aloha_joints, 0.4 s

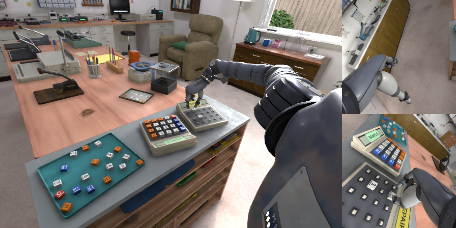R joints 112 110 -119 64 128 -75 -88, 273 -692 64, 5 3 -100, 83 56 5, 15, tips 15 26 124, 15 68 125, 7 44 68, -10 40 59, -22 40 53. L joints 88 51 -61 120 68 -98 61, 503 197 294, 0 0 -100, -100 0 0, 96, tips 15 12 123, 21 -106 124, 4 -106 125, -13 -107 122, -28 -104 102. Torso joints 616. Base. Camera 255 123 534, 13 -83 -55, -98 -19 6
[1.534, 0.898, -1.067, 2.096, 1.189, -1.719, 1.063, 1.00, 0.015, 0.012, 0.123, 0.021, -0.106, 0.124, 0.004, -0.106, 0.125, -0.013, -0.107, 0.122, -0.028, -0.104, 0.102, 1.955, 1.923, -2.074, 1.109, 2.229, -1.302, -1.540, 0.16, 0.015, 0.026, 0.124, 0.015, 0.068, 0.125, 0.007, 0.044, 0.068, -0.010, 0.040, 0.059, -0.022, 0.040, 0.053, 0.616, 0.000, 0.000, 0.000]

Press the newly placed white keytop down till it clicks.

[1.535, 0.897, -1.067, 2.096, 1.189, -1.719, 1.063, 1.00, 0.015, 0.012, 0.123, 0.021, -0.106, 0.124, 0.004, -0.106, 0.125, -0.013, -0.107, 0.122, -0.028, -0.104, 0.102, 1.996, 1.917, -2.127, 1.117, 2.293, -1.277, -1.553, 0.32, 0.015, 0.015, 0.124, 0.015, 0.078, 0.125, 0.007, 0.044, 0.073, -0.010, 0.041, 0.063, -0.021, 0.038, 0.058, 0.616, 0.000, 0.000, 0.000]
